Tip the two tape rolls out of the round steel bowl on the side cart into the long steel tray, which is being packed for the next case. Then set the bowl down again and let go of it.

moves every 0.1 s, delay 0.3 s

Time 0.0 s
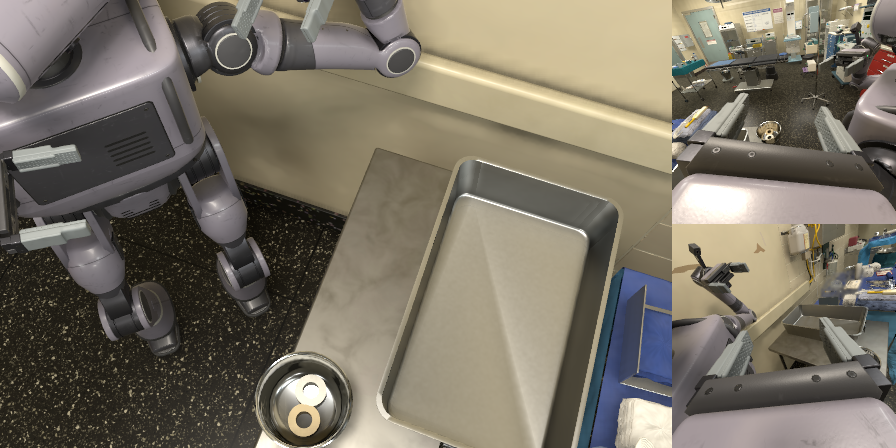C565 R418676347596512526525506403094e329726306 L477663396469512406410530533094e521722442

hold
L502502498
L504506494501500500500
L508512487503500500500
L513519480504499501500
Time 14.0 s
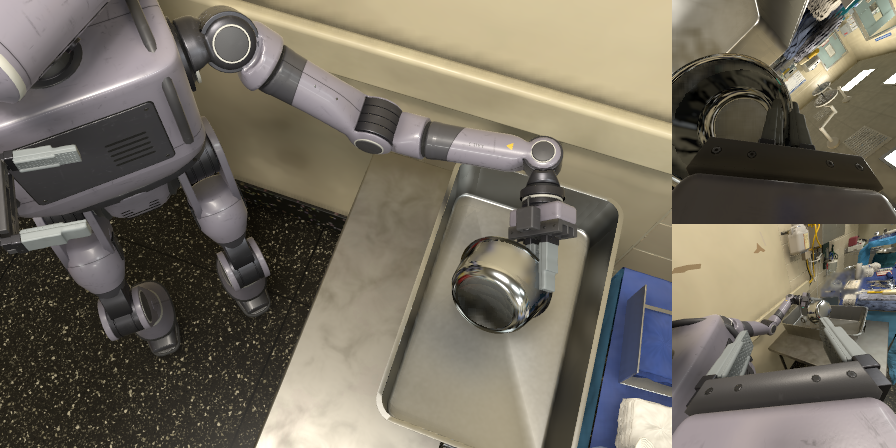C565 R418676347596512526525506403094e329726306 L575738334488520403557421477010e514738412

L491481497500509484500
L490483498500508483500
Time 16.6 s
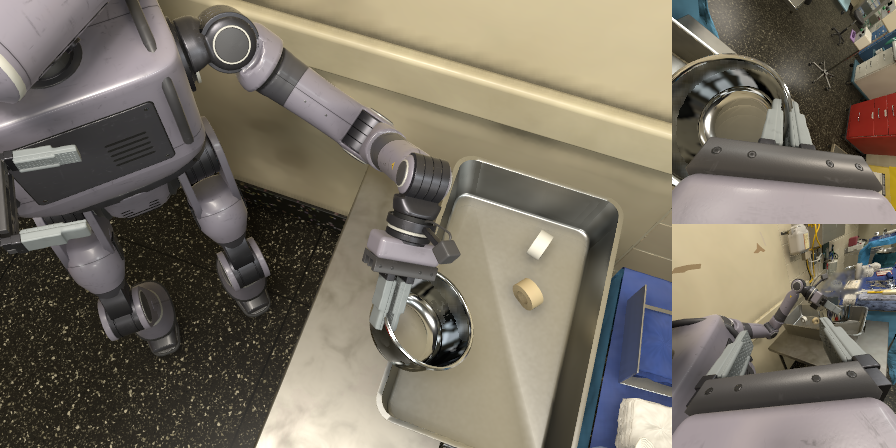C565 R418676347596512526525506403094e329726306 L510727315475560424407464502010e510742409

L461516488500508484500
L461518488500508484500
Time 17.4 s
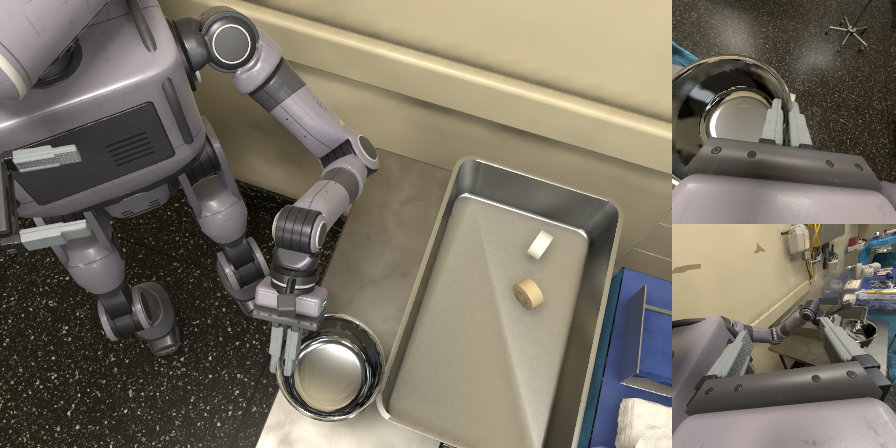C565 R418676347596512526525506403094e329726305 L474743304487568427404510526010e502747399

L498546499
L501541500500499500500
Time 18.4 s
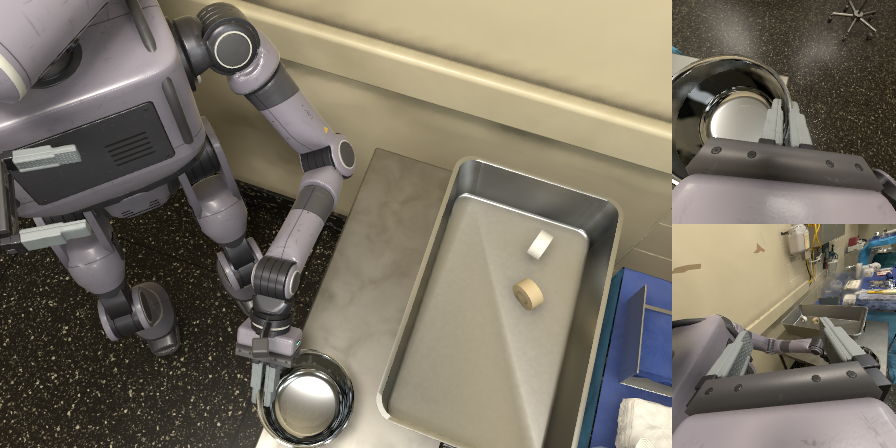C565 R418676347596512526525506403094e329726305 L466775300488568428405512527010e492757406

L500500500
hold
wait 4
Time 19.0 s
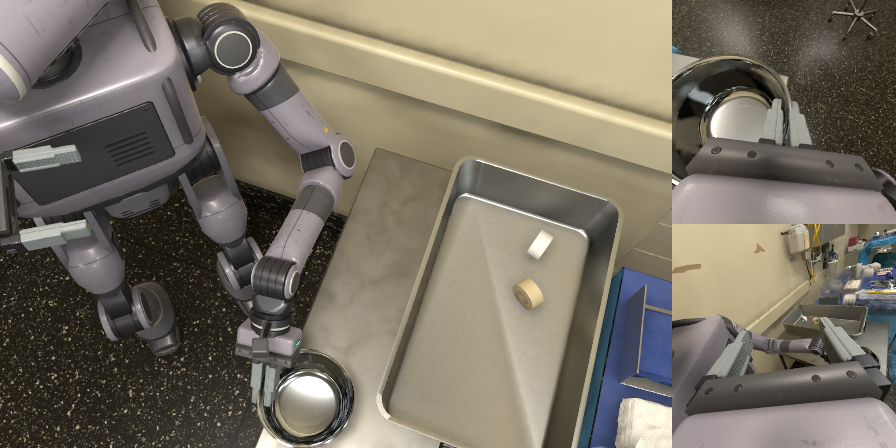C565 R418676347596512526525506403094e329726306 L466775300488568428405512527010e492757406

hold
hold
L500500500500500500537
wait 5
L500499501
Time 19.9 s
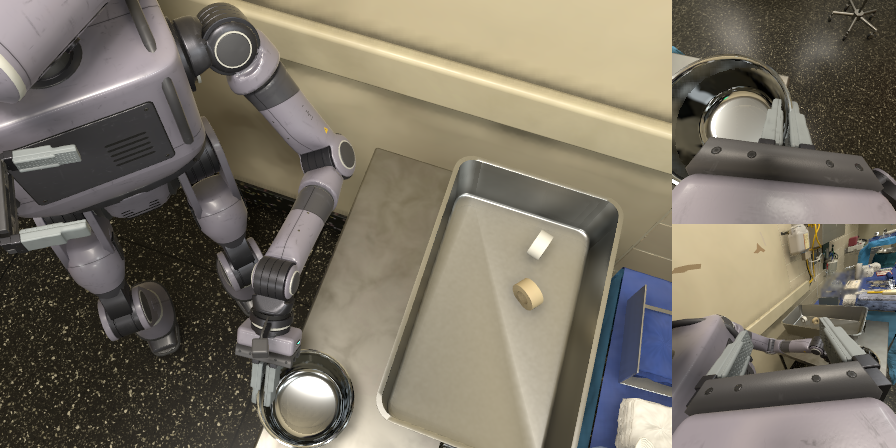C565 R418676347596512526525506403094e329726305 L466775300488568428405512527010e492757406

L501494502
L502487505
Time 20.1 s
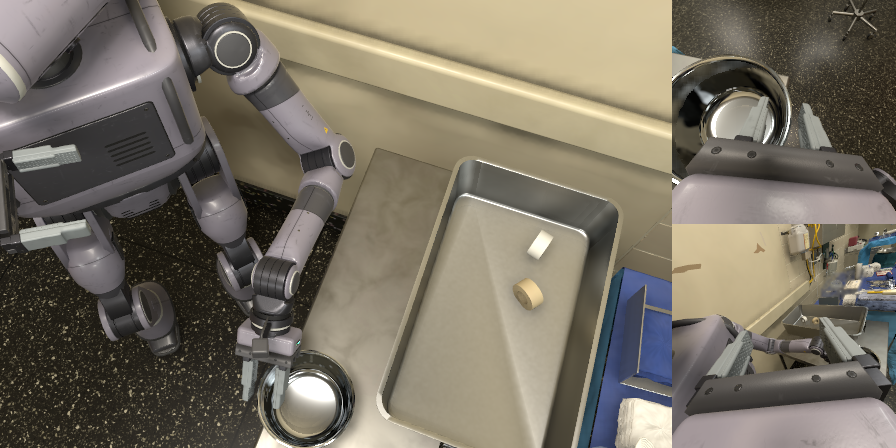C565 R418676347596512526525506403094e329726305 L466775300488568428405512527047e492757406

L503475511
L503466516
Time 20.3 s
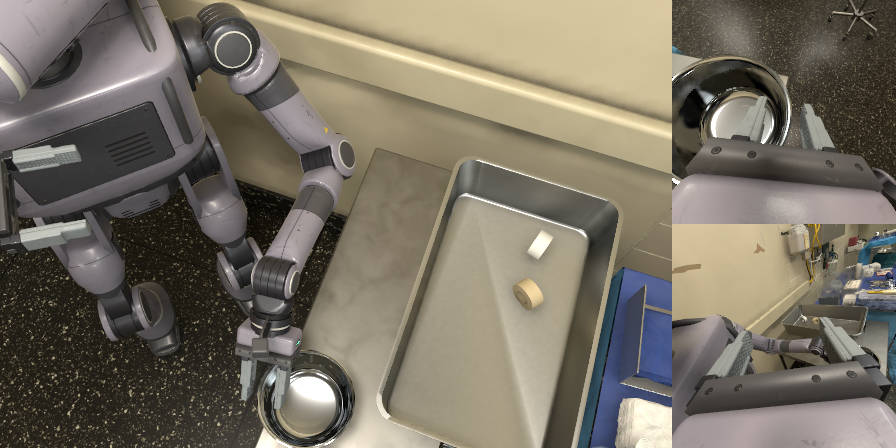C565 R418676347596512526525506403094e329726305 L465775300488568428405512527047e492757406

L504462520
L505461522500500500540
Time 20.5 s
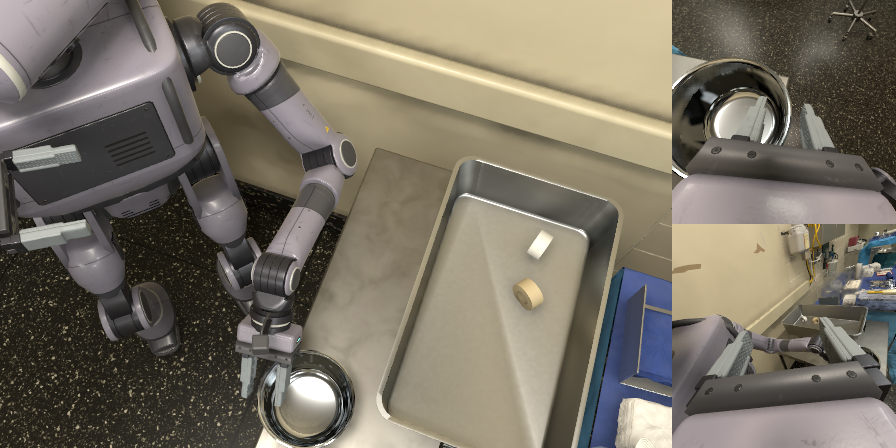C565 R418676347596512526525506403094e329726305 L466773301488568428405512527047e493757406

L506463523500500500540
L507468522501500500540
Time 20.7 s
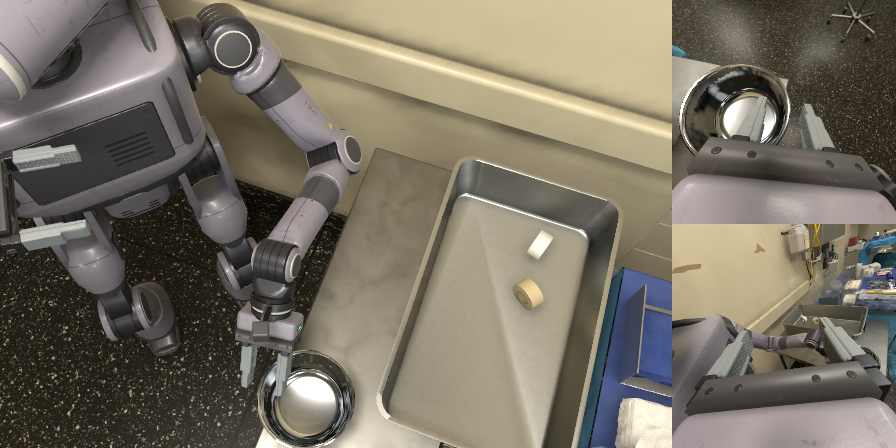C565 R418676347596512526525506403094e329726305 L467765304488568428405512527047e496755406

L505477516501500500535
L503486510
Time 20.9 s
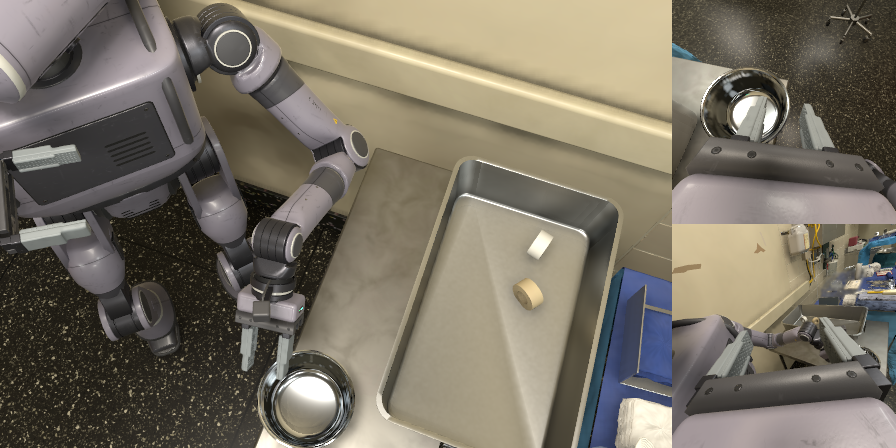C565 R418676347596512526525506403094e329726305 L468756309488568428404512527047e499753407

L501494504
hold
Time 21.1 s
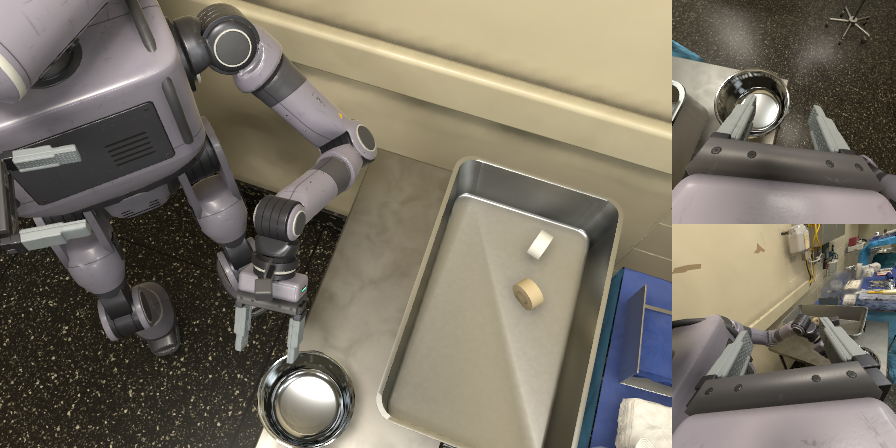C565 R418676347596512526525506403094e329726305 L470748314488568428404512527087e502750408

L500500500
hold
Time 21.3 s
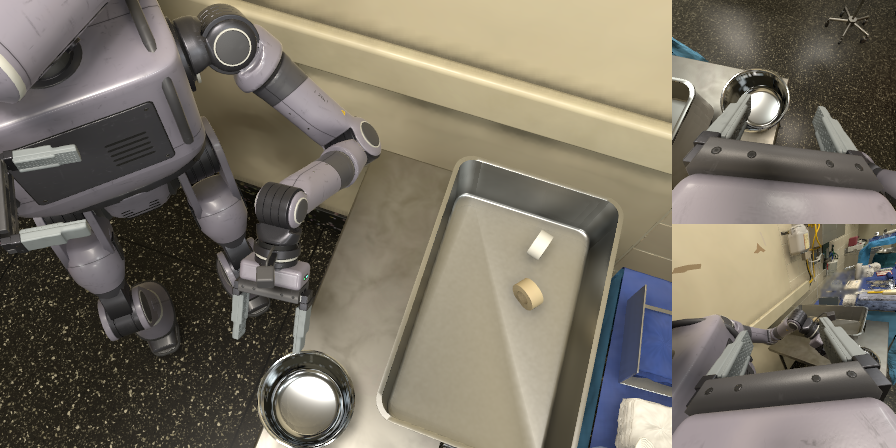C565 R418676347596512526525506403094e329726305 L470745317488568428404512527087e504749408

hold
hold
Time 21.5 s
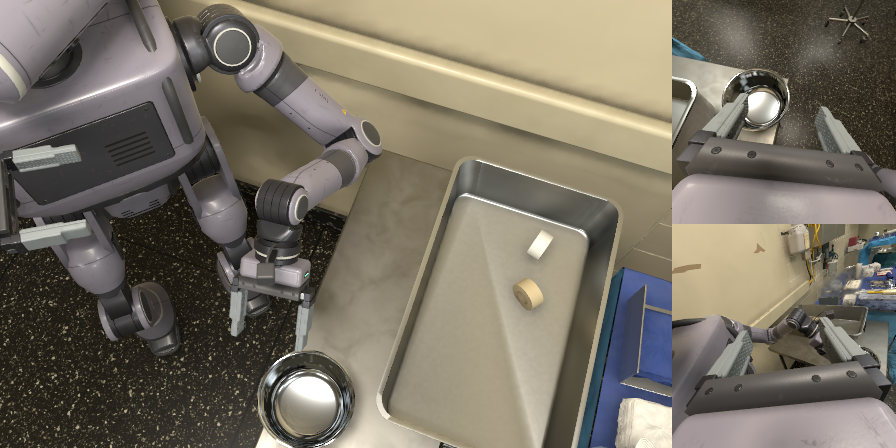C565 R418676347596512526525506403094e329726305 L470745317488568428404512527094e504749408

hold
hold
